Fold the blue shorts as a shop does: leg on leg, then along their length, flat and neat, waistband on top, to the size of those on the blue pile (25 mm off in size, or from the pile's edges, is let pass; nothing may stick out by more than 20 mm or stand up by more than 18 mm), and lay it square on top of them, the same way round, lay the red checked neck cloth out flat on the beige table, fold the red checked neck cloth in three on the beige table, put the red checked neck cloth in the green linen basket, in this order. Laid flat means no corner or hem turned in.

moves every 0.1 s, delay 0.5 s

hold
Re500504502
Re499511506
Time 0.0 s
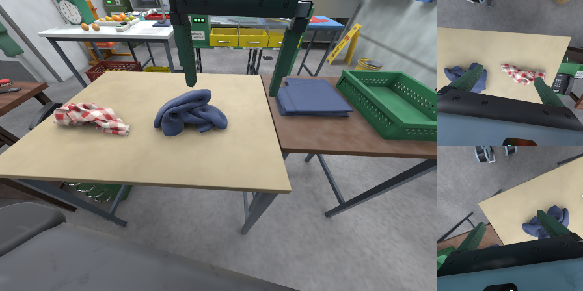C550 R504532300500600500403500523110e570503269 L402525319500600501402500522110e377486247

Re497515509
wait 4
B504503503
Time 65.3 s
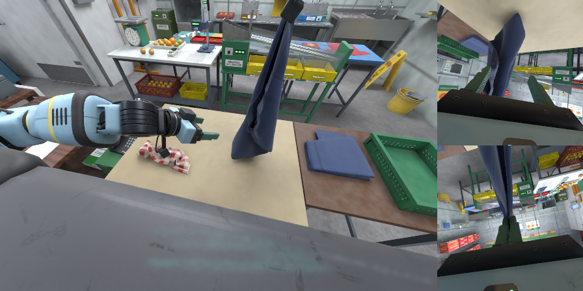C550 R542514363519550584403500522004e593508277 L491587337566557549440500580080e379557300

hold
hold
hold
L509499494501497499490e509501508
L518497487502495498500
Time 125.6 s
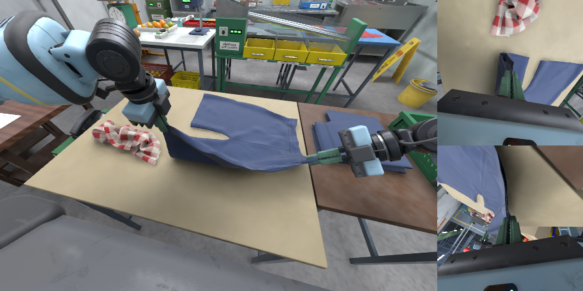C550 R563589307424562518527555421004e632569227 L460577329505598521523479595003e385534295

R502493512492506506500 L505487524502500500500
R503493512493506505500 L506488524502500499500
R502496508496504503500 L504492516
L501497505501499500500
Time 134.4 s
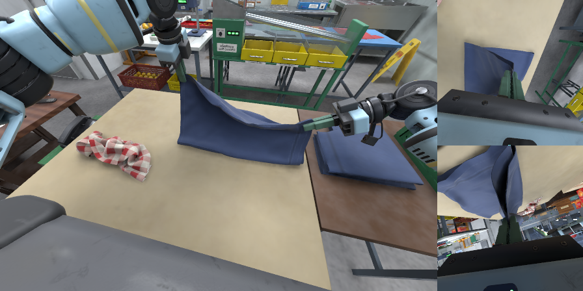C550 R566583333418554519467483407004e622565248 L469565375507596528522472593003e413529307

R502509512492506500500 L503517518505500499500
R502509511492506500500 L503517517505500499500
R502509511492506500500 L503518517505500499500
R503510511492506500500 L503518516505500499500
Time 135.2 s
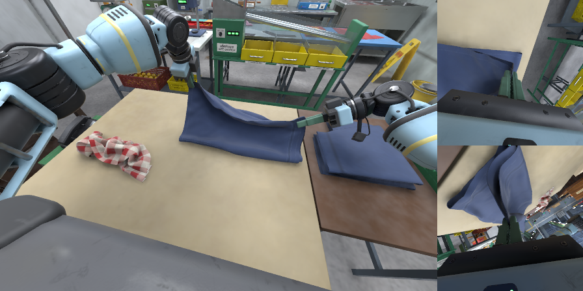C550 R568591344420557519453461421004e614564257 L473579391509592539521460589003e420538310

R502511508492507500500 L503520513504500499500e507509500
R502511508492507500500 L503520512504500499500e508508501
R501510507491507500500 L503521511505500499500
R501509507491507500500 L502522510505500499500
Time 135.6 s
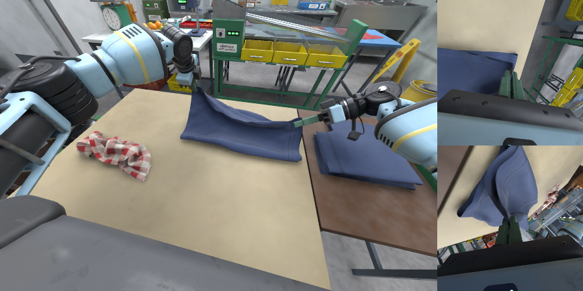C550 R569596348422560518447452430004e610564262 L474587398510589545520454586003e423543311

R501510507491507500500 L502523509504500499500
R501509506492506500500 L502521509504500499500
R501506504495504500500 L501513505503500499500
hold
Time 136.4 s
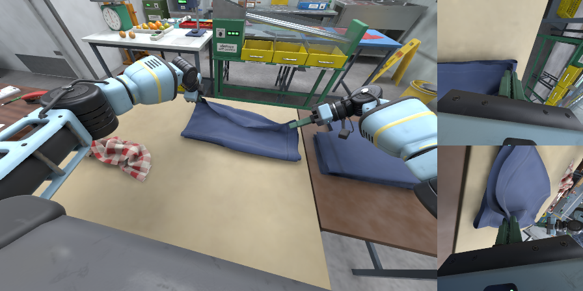C550 R571604354425564517436438455004e601563268 L476606407513582555519443580003e428553311

R503506504494505501500 L503508499
R502505504494505501500 L502507499
R502503502496503501500 L501504499
hold
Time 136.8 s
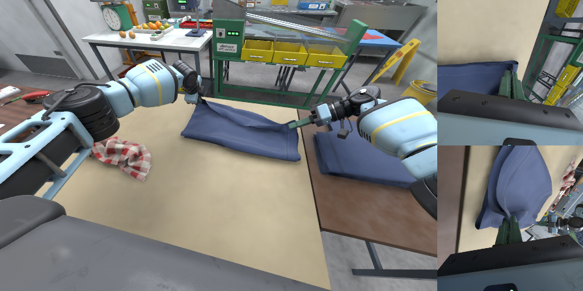C550 R571604354426564518435437456004e600563269 L476606407513582556519443580003e428553311

R500500500
hold
L500500500500500500540
L500500500500500500540
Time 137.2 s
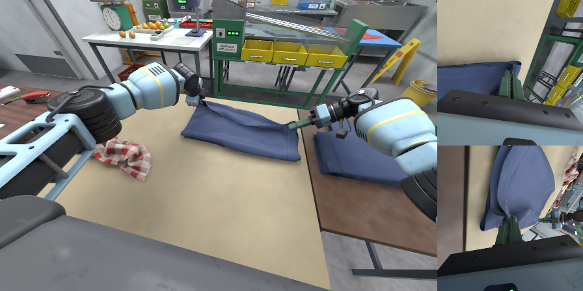C550 R572607355426564517434433467004e596562271 L477609406513582556519443580003e429555311

L500500500500500500536
hold
hold
hold
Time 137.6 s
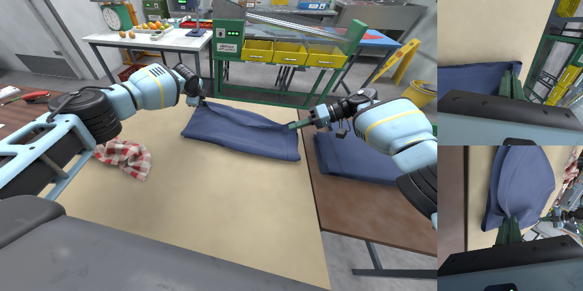C550 R572607355425564517434432467004e596562271 L477609406513582556519443580008e429555311

hold
hold
L502499507502500500500
L503498514503500499500
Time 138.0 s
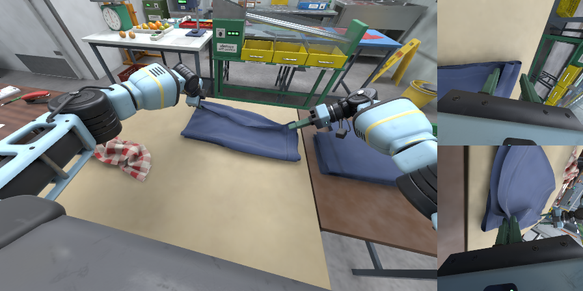C550 R572607355425564517434433467004e596562271 L477609406513582556519443580044e429555311

L504498515504500499500
L504497513504500499500
L503495510504500499500
L501494506504500499500
L500493503
L500493501
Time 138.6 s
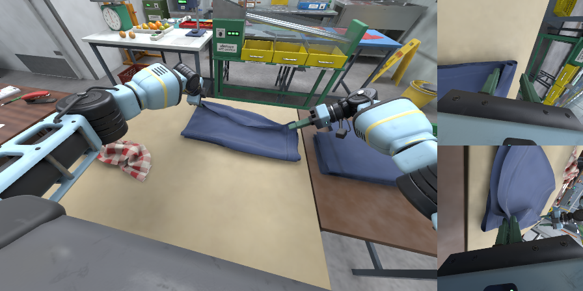C550 R572607355425564517434433467004e596562271 L477608411514580559518440578044e434555311

L500491500
L500490499
L499487500
L500486499
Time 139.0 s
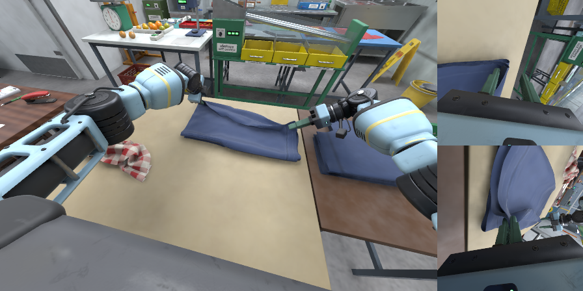C550 R572607355425564517434433467004e596562271 L478606414515577563518436575044e436555311

L500485499
L499486498
L500491499
hold
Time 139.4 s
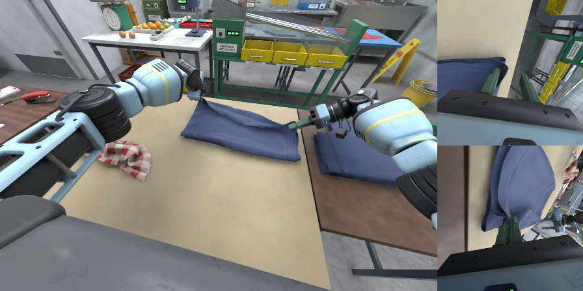C550 R572607355425564517434433467004e596562271 L478601413515577563518436574044e434553311

hold
L500500500
hold
hold
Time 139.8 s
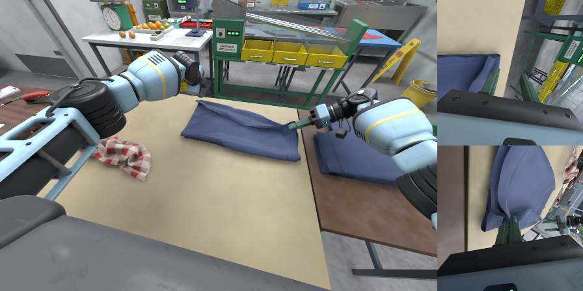C550 R572607356425564517434433467004e596562272 L478596413515576563518436574044e433550311

hold
L500500499500500501516
L502497492501505504500e489493500
L505495484503510508500
L506494480503512510500
L507496480503512510500
L508496480503512510500
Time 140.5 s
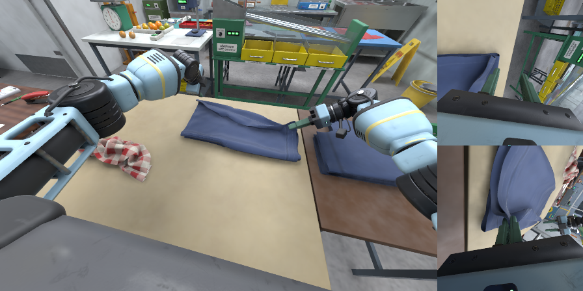C550 R572607355425564517434433467004e596562271 L478596413514577563518436575046e433550311

L509497480503512511500
L510496481503513510500
L510498480502513510500
L511499480502512510500
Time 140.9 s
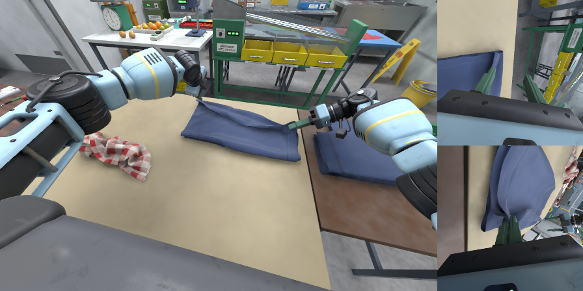C550 R572607356425564517434432467004e596562272 L481594405515576564538436567060e424547311

L512499481503512510500
L511499481503512510500
L512499481503512510500
L514499480503512510500e501491500
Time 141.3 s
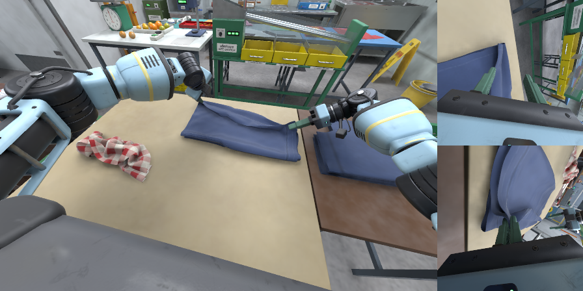C550 R572607356425564517434432467004e596562272 L485592396515575564559441555060e420545310

L515501480503513510500e502491500
L515501479503513509500
L516501477504513509500
L518504476504513509500
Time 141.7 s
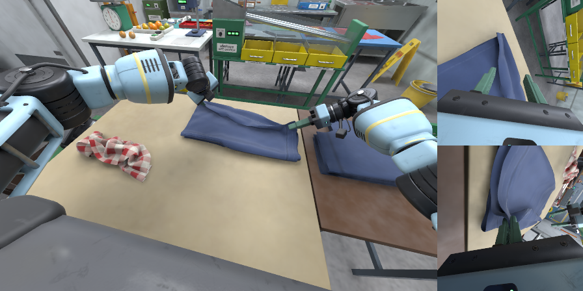C550 R572607356425564517434432467004e596562272 L490592388515574565576449540060e418542310

L520504476503513509500
L520505476503513509500
L521506476504513509500
L521507478504513509500
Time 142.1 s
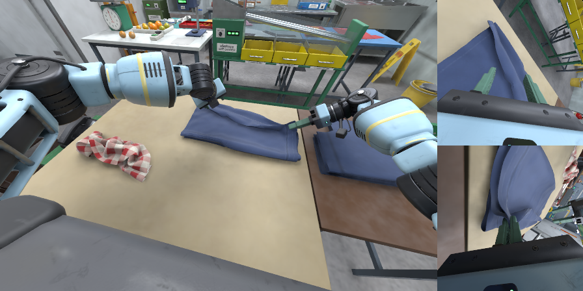C550 R572607355425564517434433467004e596562271 L496592379517573566589459522060e419539310

L521508480504513509500
L520509483504513509500e514495501
L520511485503513508500
L520512489503511507500
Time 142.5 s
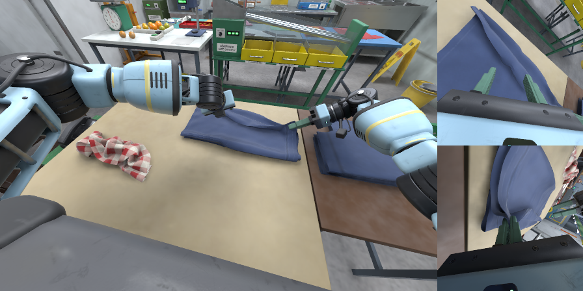C550 R572607355425564517434433467004e596562271 L505594368520572567596471502060e422538310

L518516493502509506500
L517526497
L515532500
L509522501500500500500
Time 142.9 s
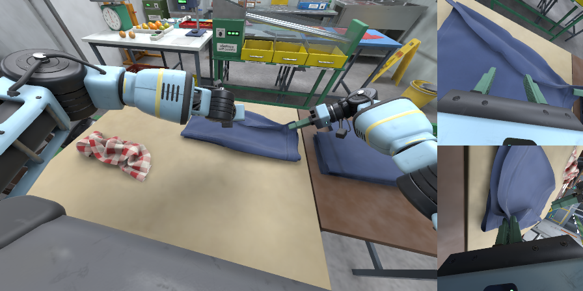C550 R572607355425564517434432467004e596562271 L514598361524571566597484482060e428537311

L503507501
hold
hold
L502500507
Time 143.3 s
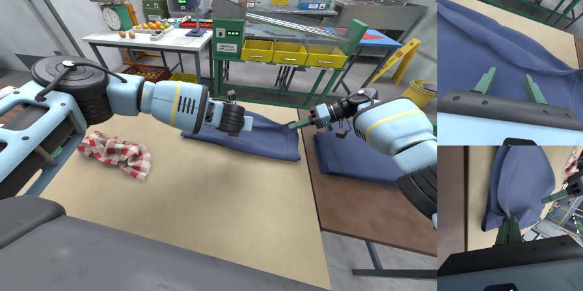C550 R572606355425564517434433467004e596562271 L521608359525571566596490474060e436543312

L504500514
L505500517
L506500516501501500500
L505500516
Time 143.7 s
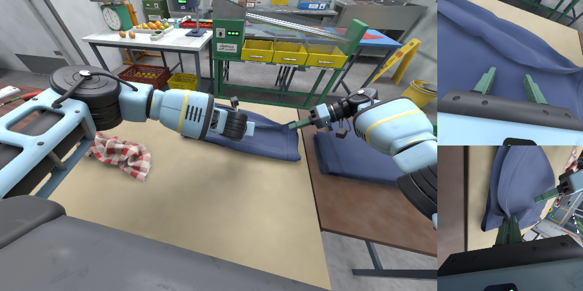C550 R572606355425564517434433467004e596562271 L522610359525571566596490474060e437544312

L504500516
L504499516
L505499516
L504499516
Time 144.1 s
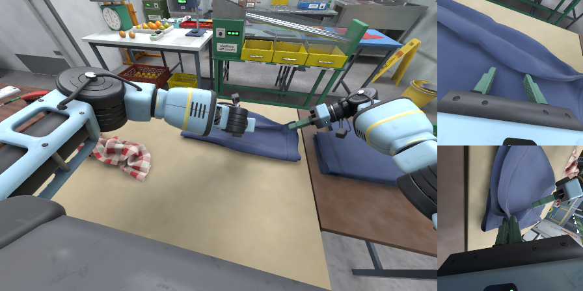C550 R572606355425564517434433467004e596562271 L524610366525571566596490473060e440545311

L504498516
L504497516
L504497516
L504497516
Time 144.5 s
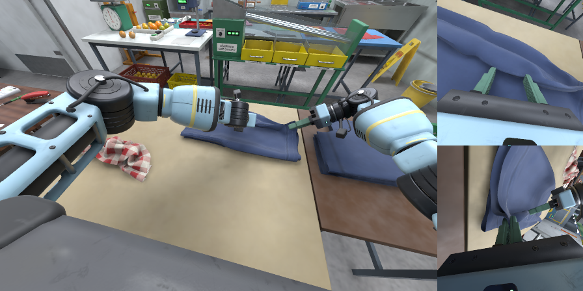C550 R572606355425564517434433467004e596562271 L526610373526571566596490473060e444547311

L504497516
L504496517501500499500e511500497
L504496517502500498500
L504495517503500497500
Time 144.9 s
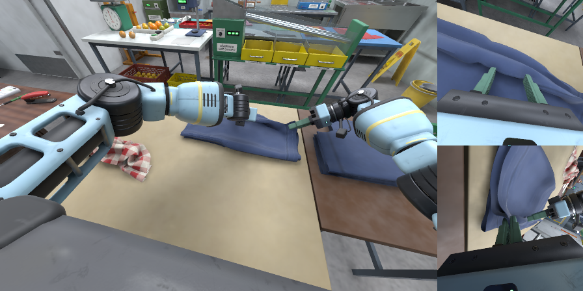C550 R572606355425564517434433467004e596562271 L528609380526571566596490473060e448548310

L504497516503501497500
L505495516504501497500
L505496515504501498500
L502497510
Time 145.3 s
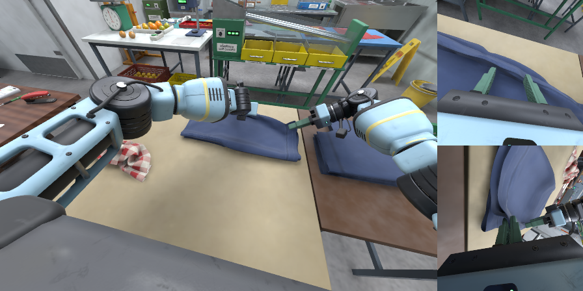C550 R572606355425564517434433467004e596562271 L529607387527569567596489473060e453549309

L501499503501500499500
L500499500
hold
R500500500500500500522
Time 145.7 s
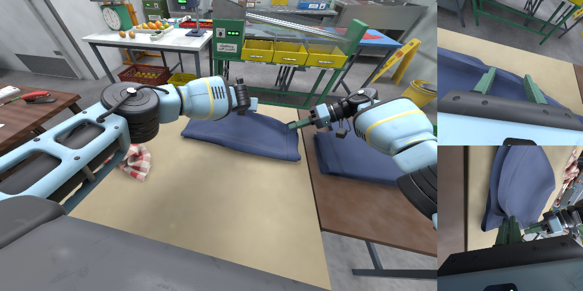C550 R572606355425564517434433467004e596562271 L531606394530565570595487471060e457551308

hold
hold
hold
hold
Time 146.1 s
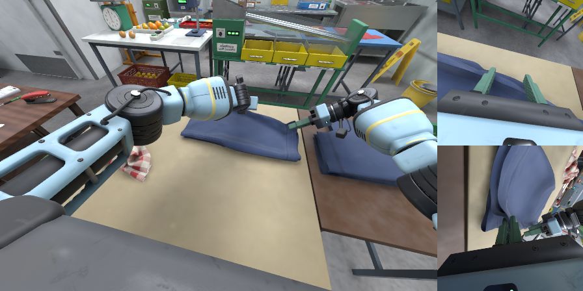C550 R572606355425564517434433467004e596562271 L531605395531564571595486471060e457552308

hold
R512495497 L498483500
R522491495 L495467499
R523489495 L490465498498498501500
R515493496 L485476497497496501500
R512495498 L476482497496495501500e480482504
